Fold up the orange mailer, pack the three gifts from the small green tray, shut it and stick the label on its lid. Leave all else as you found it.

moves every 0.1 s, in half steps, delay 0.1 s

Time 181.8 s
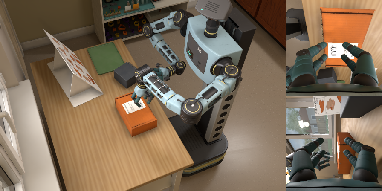C551 R512845568411500454500600500050t519467631i519533631m481533631r481467631e519820652 L506833517499600500411500454039t519528631i519473631m481473631r481527631e559782465

L560474371e601486425
L562476369e604484434
L562478369e608482442
L561480374
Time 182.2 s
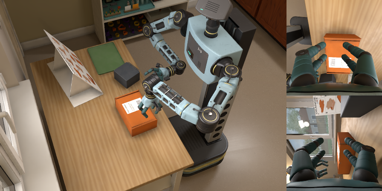C551 R512845568411500454500600500050t519467631i519533631m481533631r481467631e519820652 L515829496499600500411500454040t519528631i519472631m481472631r481528631e575780452

L553482392
L542484414
L526490447
hold
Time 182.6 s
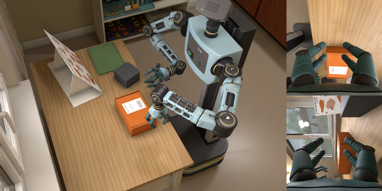C551 R512845568411500454500600500050t519467631i519533631m481533631r481467631e519820652 L523826479499600501411500454040t519528631i519472631m481472631r481528631e591778446

hold
L503498500
hold
hold
